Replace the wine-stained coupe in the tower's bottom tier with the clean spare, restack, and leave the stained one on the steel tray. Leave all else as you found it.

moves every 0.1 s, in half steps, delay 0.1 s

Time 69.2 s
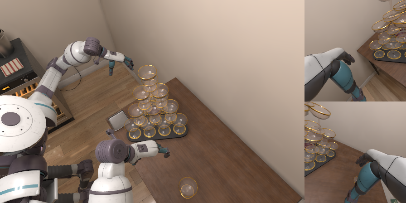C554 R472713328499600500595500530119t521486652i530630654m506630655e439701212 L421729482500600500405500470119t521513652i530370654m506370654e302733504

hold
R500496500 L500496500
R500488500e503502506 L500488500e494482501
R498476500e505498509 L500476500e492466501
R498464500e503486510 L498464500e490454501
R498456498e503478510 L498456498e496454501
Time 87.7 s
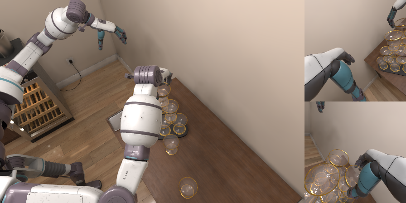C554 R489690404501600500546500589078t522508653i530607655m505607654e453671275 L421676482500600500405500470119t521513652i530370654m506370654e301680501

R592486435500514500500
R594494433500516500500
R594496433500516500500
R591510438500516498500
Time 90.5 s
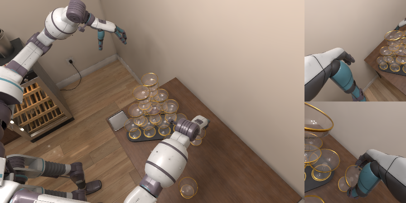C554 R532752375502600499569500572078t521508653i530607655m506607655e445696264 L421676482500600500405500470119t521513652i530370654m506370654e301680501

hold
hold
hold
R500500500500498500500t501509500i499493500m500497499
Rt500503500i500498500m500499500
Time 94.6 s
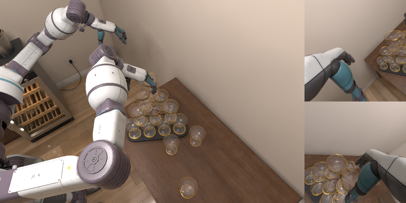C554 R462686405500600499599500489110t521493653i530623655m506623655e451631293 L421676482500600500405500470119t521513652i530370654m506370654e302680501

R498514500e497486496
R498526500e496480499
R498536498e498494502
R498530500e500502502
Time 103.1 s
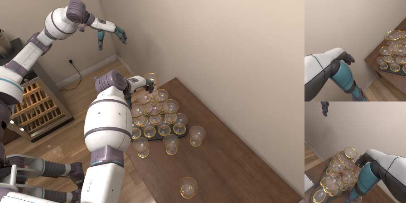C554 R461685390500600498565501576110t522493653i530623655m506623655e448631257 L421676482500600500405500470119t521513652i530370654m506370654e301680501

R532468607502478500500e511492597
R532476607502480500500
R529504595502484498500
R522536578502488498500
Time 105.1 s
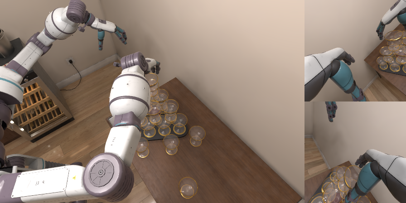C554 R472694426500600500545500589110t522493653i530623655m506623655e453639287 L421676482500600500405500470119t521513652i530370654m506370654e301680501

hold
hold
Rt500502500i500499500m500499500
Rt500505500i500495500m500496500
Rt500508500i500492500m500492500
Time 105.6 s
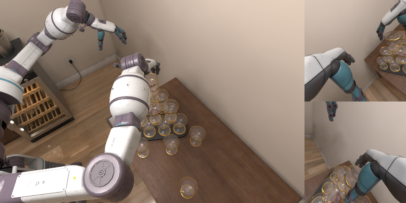C554 R472694426500600500545500589108t522494653i530622655m506622655e453640287 L421676482500600500405500470119t521513652i530370654m506370654e301680501

Rt500510500i500491500m500490500
Rt500511500i500490500m500489500
Rt499511500i500490500m500489500
Rt499511500i500489500m500489500
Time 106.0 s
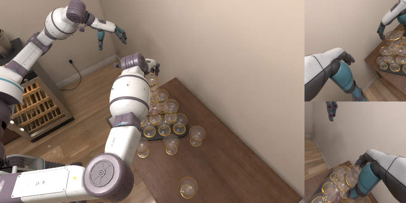C554 R472694426500600500545500589083t522506653i530610655m506610655e453640287 L421676482500600500405500470119t521513652i530370654m506370654e301680501

Rt499500500i500501500m500501500
Rt501505500i500499500m500501499
Rt501510500i500496500m500499499
Rt501512500i500493500m500497499
Rt501512500i499491500m500494500
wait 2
R504486499i500492500
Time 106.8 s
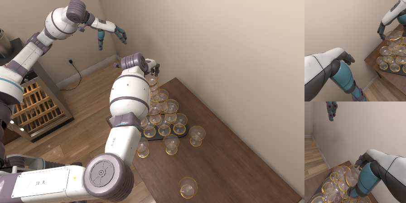C554 R472695426500600500545500589078t522509653i530608655m506607655e453640287 L421676482500600500405500470119t521513652i530370654m506370654e301680501

R514472502500504500500
R546464510500512500500
R579470520500520500500
R606478526500528498500e494486549
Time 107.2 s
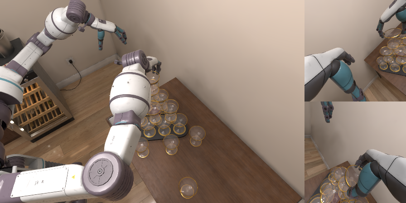C554 R476690426500600500548500588078t522509653i530608655m506607655e452638288 L421676482500600500405500470119t521513652i530370654m506370654e301680501

R615486529500532498500e492486562
R617496529500536498500e489492568
R617508527502538498500
R606538524501538496500
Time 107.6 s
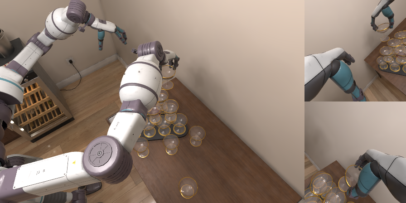C554 R498687432499600499565501576078t522509653i530608655m506607655e451636300 L421676482500600500405500470119t521513652i530370654m506370654e302680501

R594566522499538496500
R571590517499534496500
R552606513499530496500
R531618508501522496500
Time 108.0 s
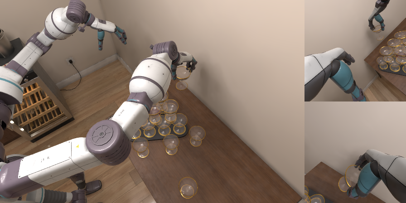C554 R517699436499600499582502557078t522509653i530608655m506607655e448642316 L421676482500600500405500470119t521513652i530370654m506370654e301680501

R517620504501512496500
R508622501
R504622499
R502620500
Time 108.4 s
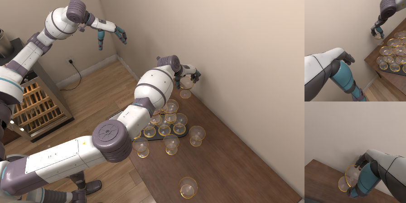C554 R522723437500600499588500548078t522509653i530608655m506607655e447654321 L421676482500600500405500470119t521513652i530370654m506370654e301680501

R500610500
R500582500500500500500
R498554500
R500522500
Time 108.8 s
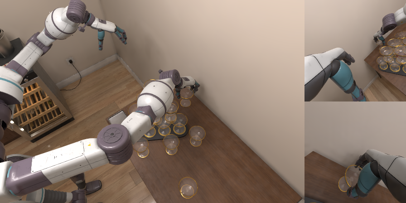C554 R522745437500600499588500548078t522509653i530608655m506607655e446666324 L421676482500600500405500470119t521513652i530370654m506370654e301680501

hold
hold
R500498500
hold
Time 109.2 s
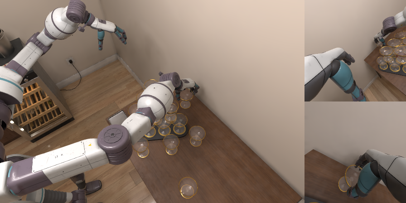C554 R522747437500600499588500548078t522509653i530608655m506607655e446668324 L421676482500600500405500470119t521513652i530370654m506370654e301680501

R500502502
R500506502
R498516502500500498500
R498524500498502498500
R500528500
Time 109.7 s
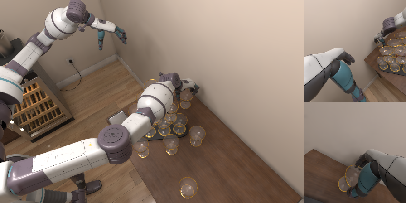C554 R522749438501600499588500548078t522509653i530608655m506607655e445669325 L421676482500600500405500470119t521513652i530370654m506370654e301680501

R500522502
R498514502
hold
hold
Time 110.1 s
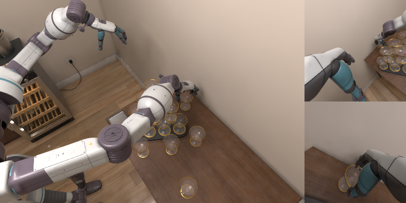C554 R522754438501600498588500547078t522509653i530608655m506607655e444671327 L421676482500600500405500470119t521513652i530370654m506370654e301680501

hold
R500500500500498500500t500506500i500496500m500498500
Rt500501500i500499500m500499500
Rt500499500i500501500m500501500
hold
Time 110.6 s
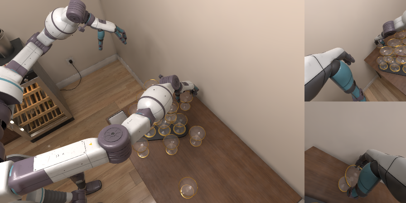C554 R522754438501600498588500548081t522507653i530608655m506608655e444671327 L421676482500600500405500470119t521513652i530370654m506370654e301680501

R500498498t500499500i500501500m500501500
R500496498i500501500m500502500
R500482500t500495500i500505500m500506500
R500468502t500491500i500509500m500509500
R500460500t500489500i500509500m500509500
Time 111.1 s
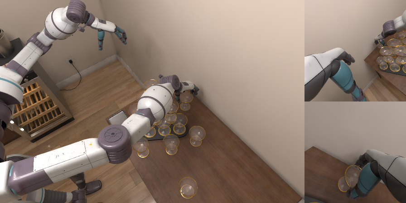C554 R522753438501600498588500548085t522505653i530611655m506611655e445670326 L421676482500600500405500470119t521513652i530370654m506370654e301680501

R498466500t500494500
R500476500500502500500
hold
hold
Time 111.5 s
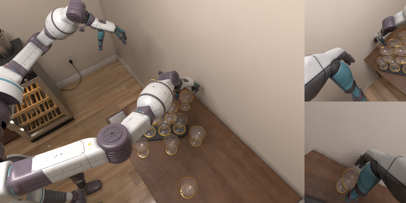C554 R522746438501600498588500548104t522495653i530620655m506620655e445666325 L421676482500600500405500470119t521513652i530370654m506370654e301680501

hold
hold
R500488500t500503500i500497500m500497500
R500472500t500507500i500494500m500494500
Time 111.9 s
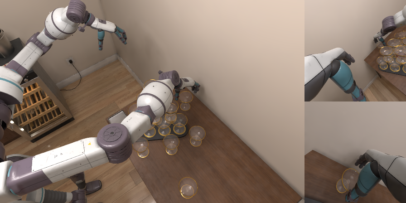C554 R522746438501600498588500547104t522496653i530620655m506620655e445666325 L421676482500600500405500470119t521513652i530370654m506370654e301680501

R498444498t499509500i500491500m500491500
R496422499500498500500t499510500i500490500m500490500
R492402497497494504500t500511500i500490500m500489500
R481398496493488511500t500511500i500490500m500489500
